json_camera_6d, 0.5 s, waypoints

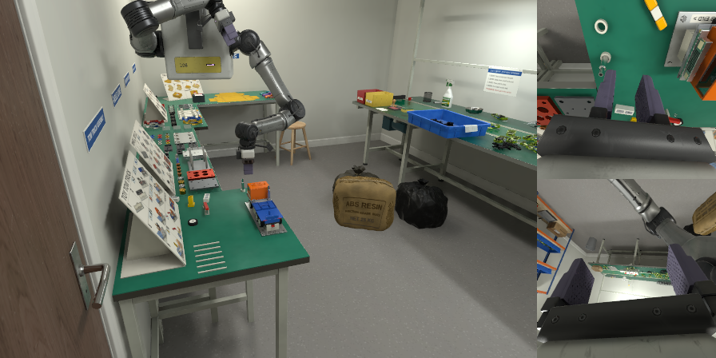R -154 -583 1412, 44 87 22, -20 -15 97, 94. L -88 -39 1483, 1 91 41, 11 40 -91, 28. Base. Camera 674, -1 -92 -40
{"right": {"position": [-0.154, -0.583, 1.412], "rotation": [-0.874, 0.473, -0.106, -0.198, -0.148, 0.969], "gripper": 0.094}, "left": {"position": [-0.088, -0.039, 1.483], "rotation": [0.994, -0.057, 0.094, 0.109, 0.402, -0.909], "gripper": 0.028}, "base": [0.000, 0.000, 0.000]}

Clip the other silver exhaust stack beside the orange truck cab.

{"right": {"position": [-0.154, -0.583, 1.412], "rotation": [-0.875, 0.473, -0.106, -0.198, -0.148, 0.969], "gripper": 0.094}, "left": {"position": [-0.107, -0.022, 1.526], "rotation": [0.973, 0.079, -0.215, -0.229, 0.393, -0.890], "gripper": 0.028}, "base": [0.000, 0.000, 0.000]}
